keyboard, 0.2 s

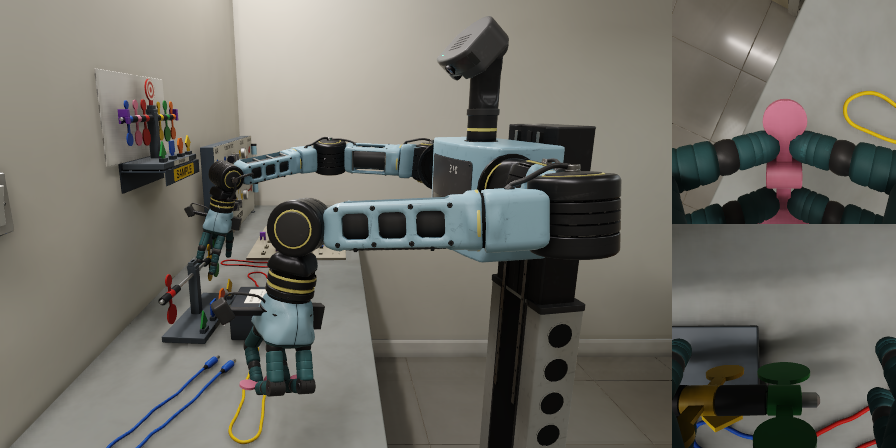R -315 374 1138, -21 98 2, 8 -1 100, 112, tips 19 -65 131, 19 65 132, -19 65 131, -19 -65 131. L -84 351 518, -19 98 -9, -43 0 90, 4, tips 19 10 108, 19 -10 108, -19 -10 108, -19 10 108. Base. Camera 470, 0 24 97, 100 0 0

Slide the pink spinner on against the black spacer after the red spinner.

R> r21 x21 thumb 0 7 0 index 0 -5 0 middle 0 -5 0 ring 0 5 0 L> a3 r5 s19 x4
